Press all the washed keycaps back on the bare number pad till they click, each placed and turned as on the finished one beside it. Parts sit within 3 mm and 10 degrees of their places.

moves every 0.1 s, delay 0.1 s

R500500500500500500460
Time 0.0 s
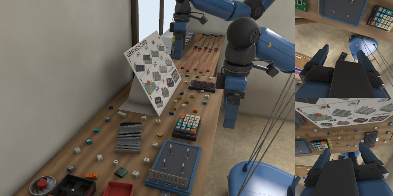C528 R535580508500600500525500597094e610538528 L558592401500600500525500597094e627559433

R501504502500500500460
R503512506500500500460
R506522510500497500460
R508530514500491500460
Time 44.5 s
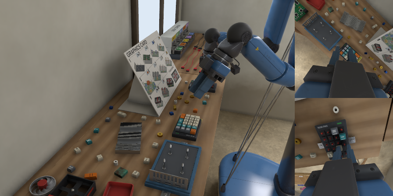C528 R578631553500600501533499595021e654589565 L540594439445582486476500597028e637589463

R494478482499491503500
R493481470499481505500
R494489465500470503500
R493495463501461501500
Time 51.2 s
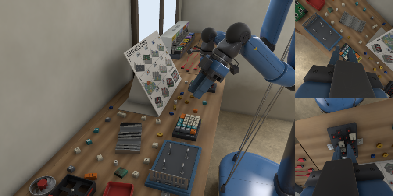C528 R572630547500600498467498406021e649589564 L540594439445583486476500597028e637589463

R498512498
R500514500
R500519500
R500520500
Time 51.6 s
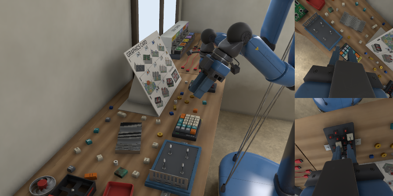C528 R572631547498600498467498406022e649588564 L540594439445582486476500597028e637589463

hold
hold
hold
R499502501499500499500
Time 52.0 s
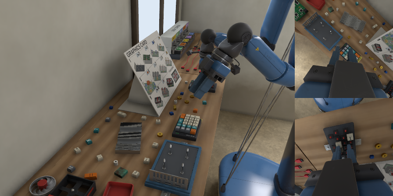C528 R572631547499600499467499406022e648588564 L540594439445582486476500597028e637589463

R497485505500501499525
R488477515500506503500
R482480526499513506500
R480489538499521504500
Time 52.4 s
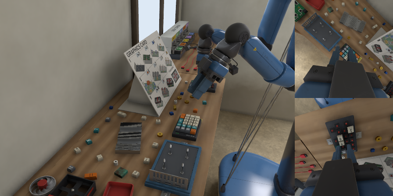C528 R568625552498600500461499408021e646588564 L539595439445583486476500597028e637589463

R479495547499528501500
R478499551499530498500
R477500551500530495500
R476500549500530496500
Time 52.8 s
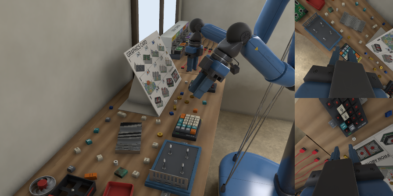C528 R557623575499600499423499436045e634586568 L540594439445583486476500597028e637589463

R474500548500531499500
R470500545501531500500
R465499540501530500500
R457499532501530500500
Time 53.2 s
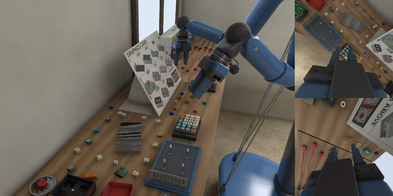C528 R546623593500600499404500473047e624582574 L540594439445583486476500597028e637589463

R451501523501530500500
R450506510501530501500
R455512501501529501500
R470518496500524501500
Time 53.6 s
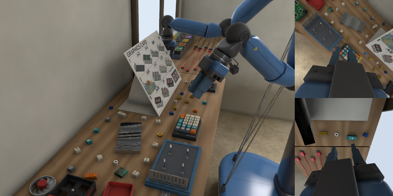C528 R523626601501600500403501525047e600566581 L539594439445583486476500597028e637589463

R485520496500517501500
R495517497500509500500
R498511498
R499506499
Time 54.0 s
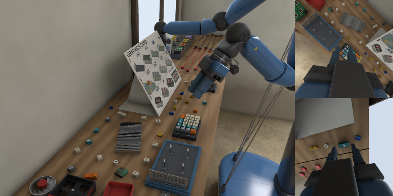C528 R519633600501600500408501540047e595561582 L540594439445583486476500597028e637589463

hold
hold
hold
R501506499501499501500
R501511499
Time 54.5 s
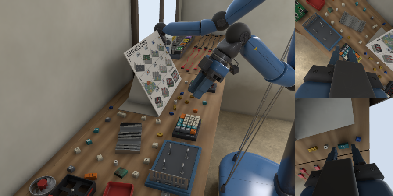C528 R519634600500600500408500540047e595561582 L540594439445583486476500597028e637589463

R501510500500499500500
R500505500
R500503500
hold
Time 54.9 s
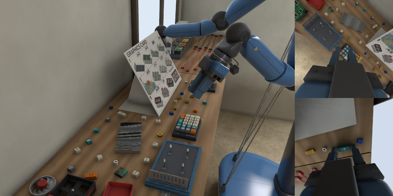C528 R519638600500600500408500539047e595560582 L540594439445583486476500597028e637589463

hold
R500499500500500500485
hold
hold
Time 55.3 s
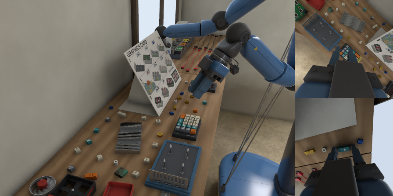C528 R519638600500600500408500539044e594560582 L540594439445583486476500597028e637589463

hold
hold
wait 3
R501491500
R502481500
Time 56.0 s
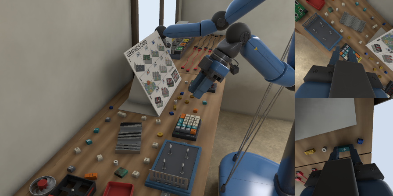C528 R519638600500600500408500539036e595561582 L540594439445583486476500597028e637589463

R508473500
R517470499
R532475495500499500500
R545484490
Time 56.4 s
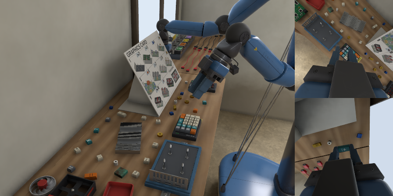C528 R524626600499600500408499538036e605570580 L539594439445583486476500597028e637589463

R551493484500499499500
R551498479500498499500
R549501474
R546501470499499499500
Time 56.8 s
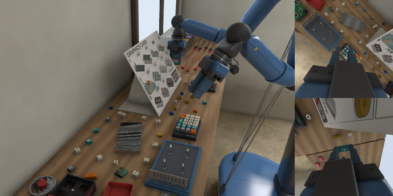C528 R546623592499600501407499536036e625582573 L540594439445583486476500597028e637589463

R542501466500499502500
R539501462500499504500
R536501459500499503500
R532501457499498501500
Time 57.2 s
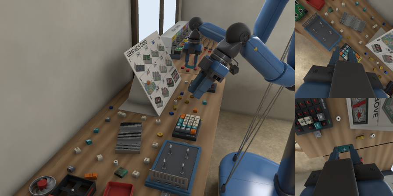C528 R564623577495600501406495535036e645588567 L540594439445583486476500597028e637589463

R525503457
R519505460499499499500
R512508470499499496500
R507510481499499495500
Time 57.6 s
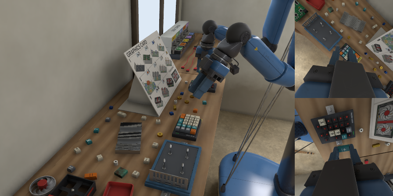C528 R575624559495600500406495533036e654589566 L540594439445583486476500597028e637589463

R503509490500500496500
R501507497
R500504500
hold
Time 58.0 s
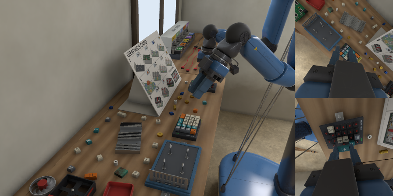C528 R576628555500600500406500533036e653589565 L540594439445583486476500597028e637589463

hold
hold
R500504499
R500507499
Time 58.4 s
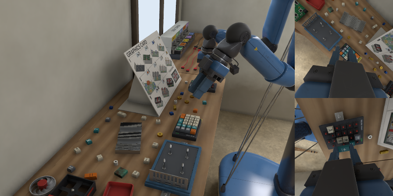C528 R576629555500600500406500533036e653589565 L540594439445583486476500597028e637589463

R500506500
R500504500500500501510
R500503500500500500504
R500501500
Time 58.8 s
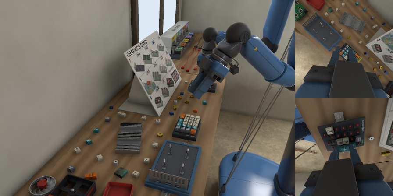C528 R576631555500600500406500533036e654589565 L540594439445583486476500597028e637589463

hold
hold
hold
R500500500
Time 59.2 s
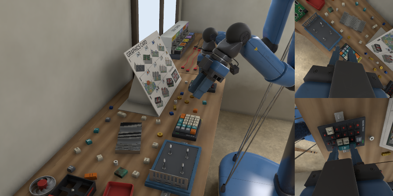C528 R576631555500600500406500533040e654589565 L540594439445583486476500597028e637589463

R502497499
R505495498
R512497495499500498500
R516500493498500496500
R511506495
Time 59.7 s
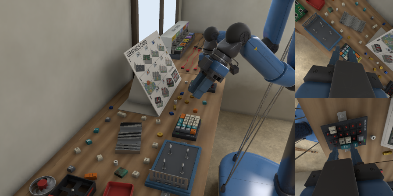C528 R580630554502600499406502533040e656589566 L540594439445583486476500597028e637589463

R504512499
R502515500
R502519500
R502519500
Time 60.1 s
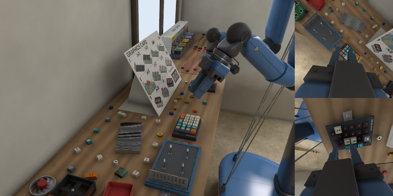C528 R581631553501600499406501533040e658589566 L540594439445582486476500597028e637589463

hold
hold
hold
R502501500499499499500
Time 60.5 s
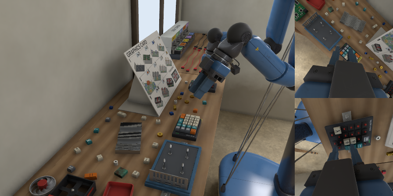C528 R581631553499600500406499533040e658589566 L540594439445582486476500597028e637589463

R500485496499499503488
R494478483499498502500
R491481470500497500500
R488489459500496499500
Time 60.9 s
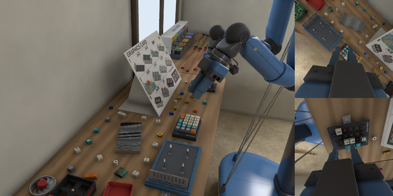C528 R579625548496600499405496531040e655589565 L539594439445583486476500597028e637589463

R485495452500494498500
R484498450500493498500
R484500451500493499500
R485501452500494499500
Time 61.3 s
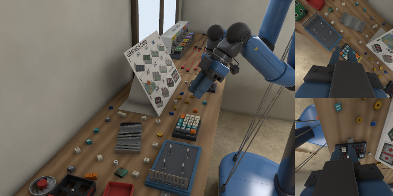C528 R574623529498600500403498523028e645588560 L540594439445583486476500597028e637589463

R487502454500494499500
R489505463499495499500
R492508475499496500500
R496509487
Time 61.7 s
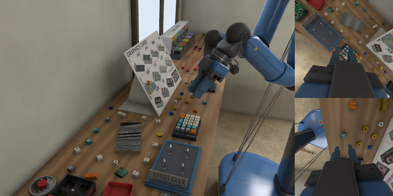C528 R568625508500600500401500514028e633584550 L540594439445583486476500597028e637589463

R499508496
R500506500
hold
hold
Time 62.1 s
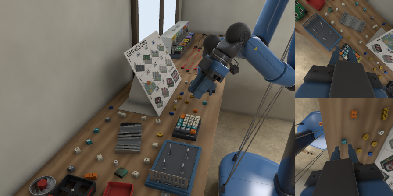C528 R567628506500600500401500513028e633584549 L540594439445583486476500597028e637589463

hold
R499512501
R500523501
R500521501
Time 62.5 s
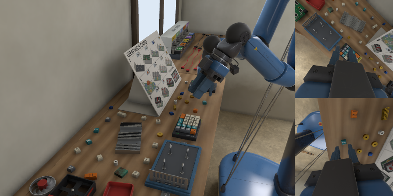C528 R567630506499600500401499513028e634584550 L540594439445583486476500597028e637589463

R500514501500500500500
R500509500
R500506500
hold
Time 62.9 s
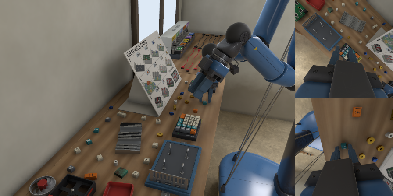C528 R567638507500600500401500513028e634584550 L540594439445583486476500597028e637589463

hold
R500500500500500500485
hold
hold
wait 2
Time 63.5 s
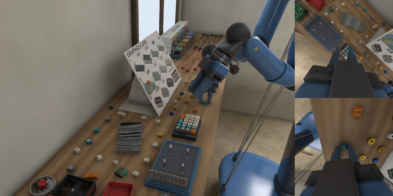C528 R567638507500600500401500513021e634584550 L540594439445583486476500597028e637589463

hold
hold
R500500500500500500495
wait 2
R500491500
R500481501500501500500
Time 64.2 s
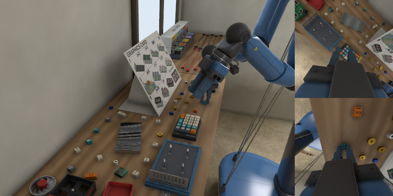C528 R567637507500600500401500513017e634584550 L540594439445583486476500597028e637589463

R501475506500510500500
R501473512500521500500
R500477520500532499500
R500483527500541499500
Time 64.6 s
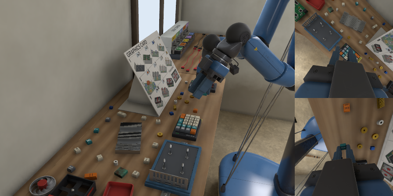C528 R567626512500600500409500542017e634584552 L540594439445583486476500597028e637589463

R500490532500545500500
R500496533500546500500
R500499533499546502500
R499500533498546504500
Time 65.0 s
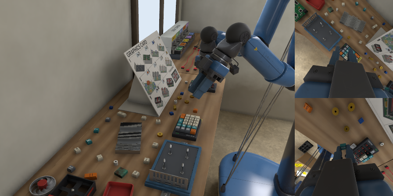C528 R567623526498600499458500591017e638586557 L540594439445583486476500597028e637589463

R500502534500546500500
R501504533501544496500
R501507526501535497500
R500510517501525499500
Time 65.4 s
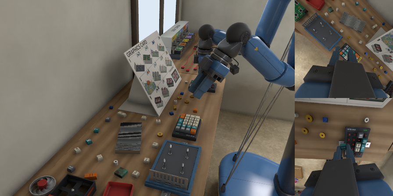C528 R567625540500600500521500598017e641587561 L540594439445583486476500597028e637589463

R500509508500514500500
R501506503
R501503500
hold
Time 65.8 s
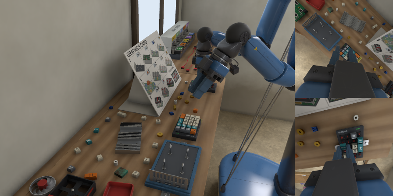C528 R567628542500600500533500594017e642587562 L540594439445583486476500597028e637589463

hold
hold
R499504500
R498508500
R499509500
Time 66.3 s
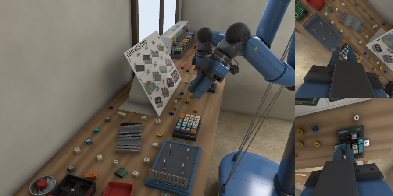C528 R567629542500600500533500595017e642587562 L540594439445583486476500597028e637589463

R500507500
R500505500
R500503500500500500510
R500502500500500500504
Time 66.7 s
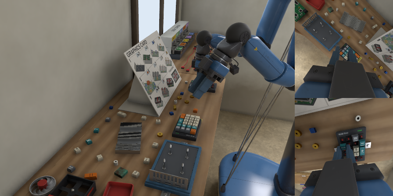C528 R566632542500600500533500595017e643588562 L540594439445583486476500597028e637589463

hold
hold
R500498500
R500494499
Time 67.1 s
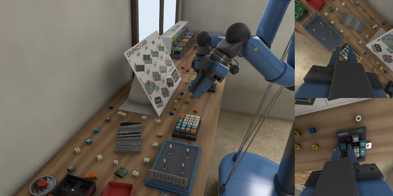C528 R566633542500600500533500595021e643588562 L540594439445583486476500597028e637589463

R499491498
R495493494499500500500
R493498490498500501500
R495506493
